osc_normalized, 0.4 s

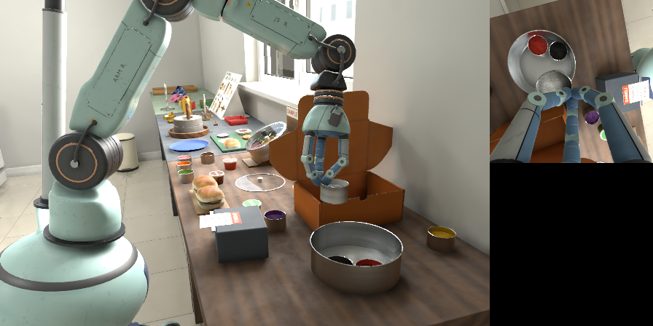R 356 -285 174, -27 -19 -94, -47 88 -4, 0, tips 0 -7 146, 6 3 145, -5 4 145. Base. Camera -127 -826 444, 47 83 -30, 86 -51 -5

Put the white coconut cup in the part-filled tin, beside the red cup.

[0.210, -0.457, -0.154, -0.007, -0.007, 0.356, 0.81, 0.000, 0.000, 0.000, 0.000, 0.000, 0.000, 0.000, 0.000, 0.000, 0.000, 0.000, 0.000]
